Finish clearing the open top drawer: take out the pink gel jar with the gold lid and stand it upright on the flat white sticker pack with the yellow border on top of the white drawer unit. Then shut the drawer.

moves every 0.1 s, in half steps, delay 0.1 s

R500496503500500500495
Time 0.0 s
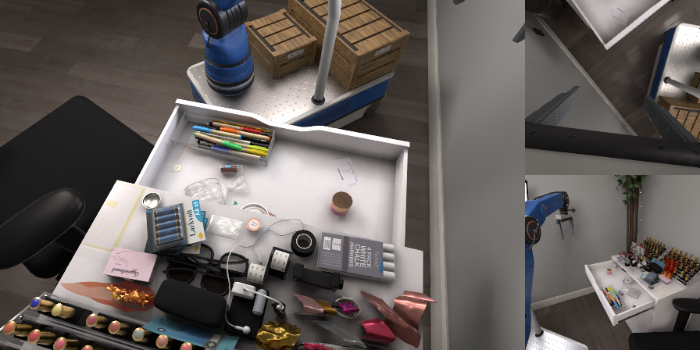C559 R602592394500600500449499586128

R488510489500494500500
R466528468500486500488
R448542450500480500500
R440550443500476500482
R437552440498474501500
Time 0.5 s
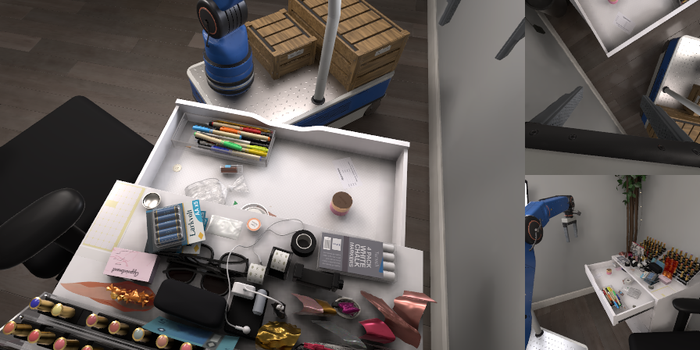C559 R594600386500600501439499580110

R436552442498474501493
R436552442497474500500
R436554439499474498494
R436552439500474500500
R436554439498474501493
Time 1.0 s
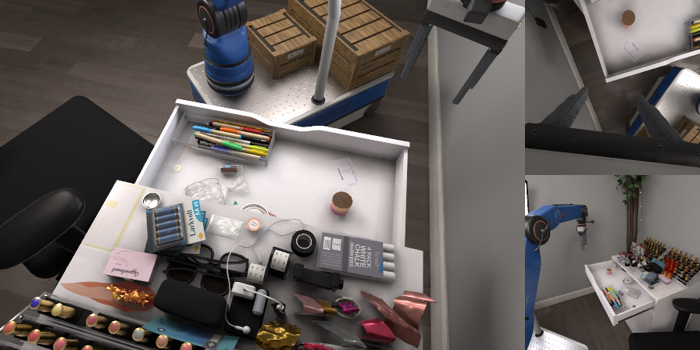C559 R577615369501600501422500562097

R437552440498474501500
R437552440498476501494
R437554440498476501500
R436554439498474501493
R437556440498474501500
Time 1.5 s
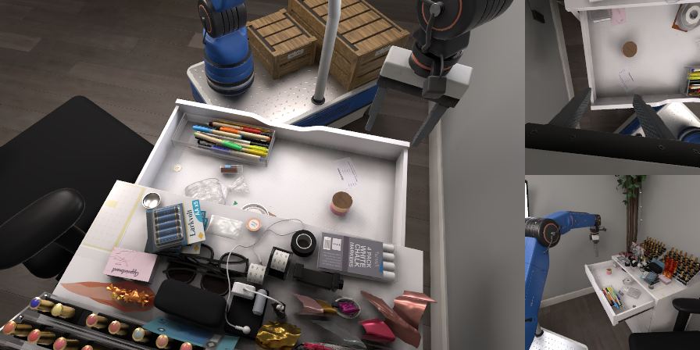C559 R561629354500600501410500544084

R441562445498474501500
R448568450498480501500
R452572454497488500500
R462570464
R471558475
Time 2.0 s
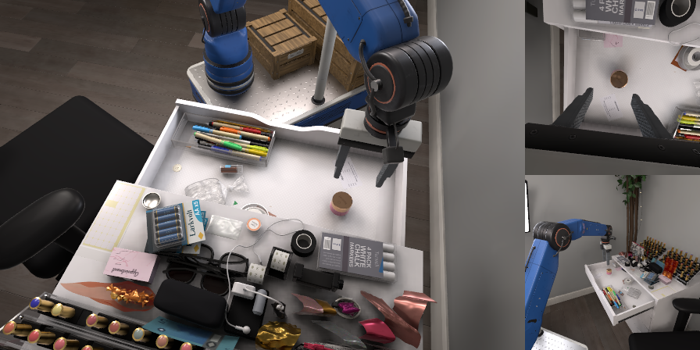C559 R544650338500600500403500525077

R486538486
R493514495
hold
hold
hold
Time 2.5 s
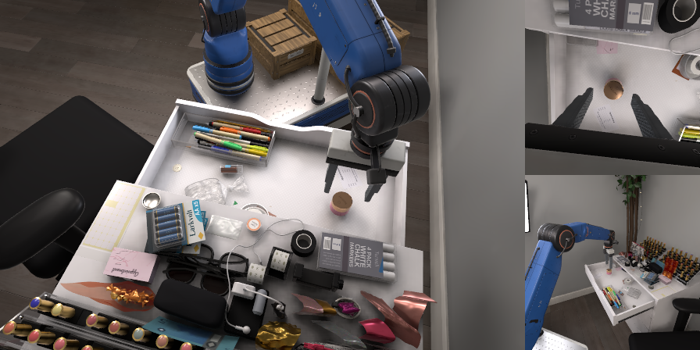C559 R541657335500600500403500525077

hold
hold
R503492503
hold
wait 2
R498520501
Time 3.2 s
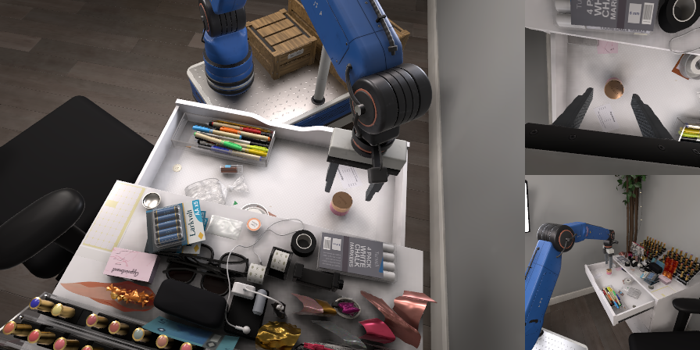C559 R542656335500600500403500525077

R497542503500498500500
R497556503
R497554503
R497550503501500502500
R498540501
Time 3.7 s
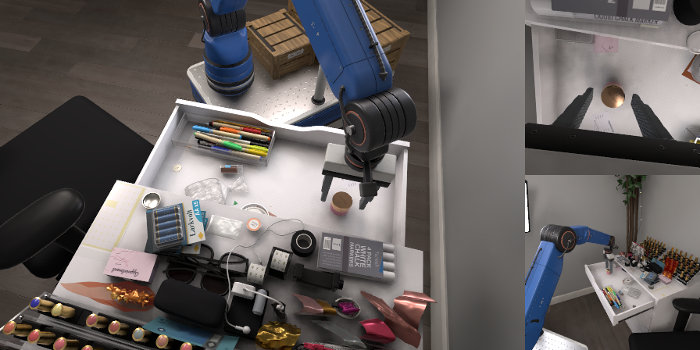C559 R541668336500600500403500524077

R500520500
R498502501
hold
R501496502500500500460
R501496502500500500460
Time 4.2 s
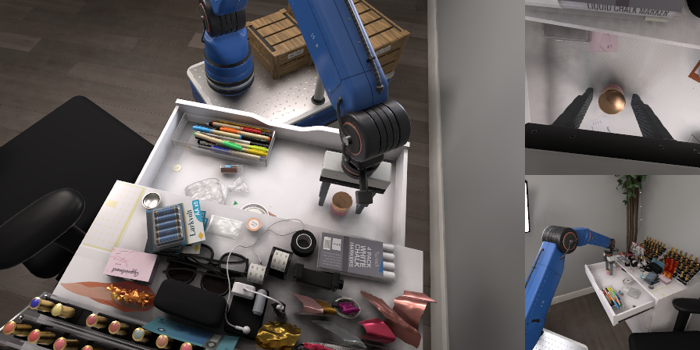C559 R541674336499600500403499524077

R501496502500500500460
hold
hold
R500494503499500498460
R500494503499500498490
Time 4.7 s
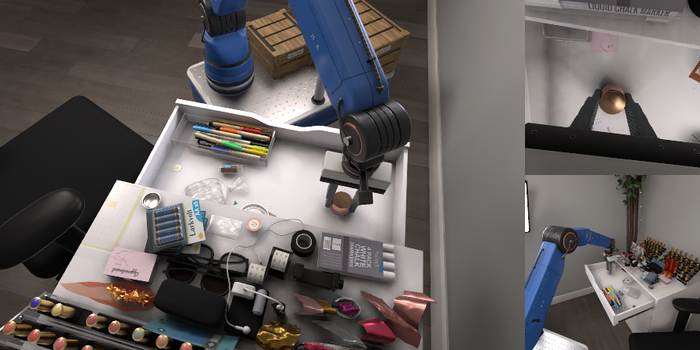C559 R541674335500600501403499524046

R501496502500500500490
R501496502500500500490
hold
hold
hold
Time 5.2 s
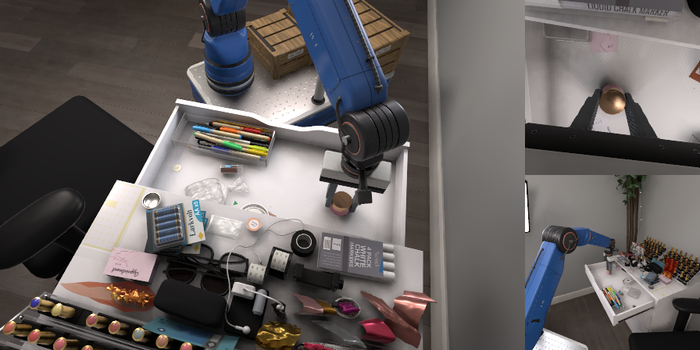C559 R541674336500600500403500524046

hold
R501458502
R501420502
R498394501
R492392499
R477390498
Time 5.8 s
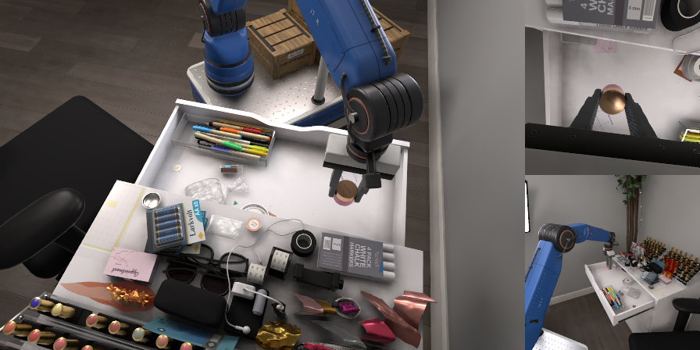C559 R540657335500600500403500524046

R461398496
R438414494
R417430491
R403454490
R396472488500500503500
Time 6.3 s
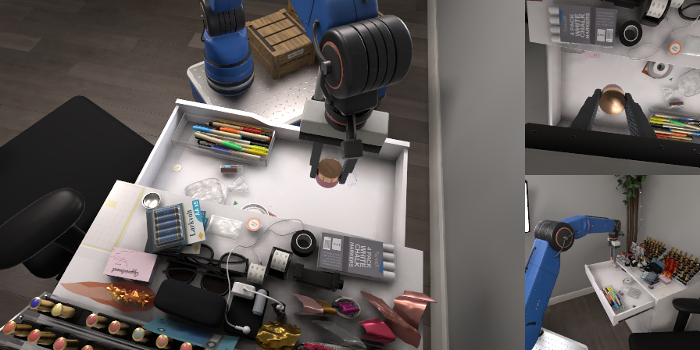C559 R525635333501600500403501524046

R392486489
R392494489
R392496489
R393494487
R392494489
